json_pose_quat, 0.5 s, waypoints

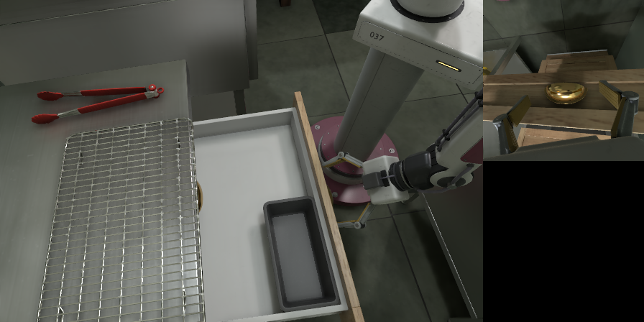R 478 61 39, 32 -55 -77, 69 69 -21, 144. Camera 812 93 795, -32 -33 -89, -61 79 -7
{"arm": {"position": [0.478, 0.061, 0.039], "rotation": [0.260, 0.329, 0.881, -0.217], "gripper": 0.144}}

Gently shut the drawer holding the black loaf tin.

{"arm": {"position": [0.479, 0.060, 0.031], "rotation": [0.260, 0.329, 0.882, -0.216], "gripper": 0.104}}
